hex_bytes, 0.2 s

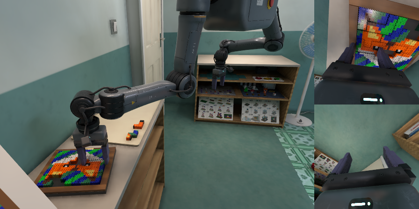R 419 451 1326, 0 100 0, -72 0 -69, 94. L -222 439 537, 0 100 0, -100 0 -4, 66. Base. Camera 481, -1 40 91, 100 2 0

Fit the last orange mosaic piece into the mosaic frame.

8008008008008008000007F87FD75A7FF8007F14AE800800800
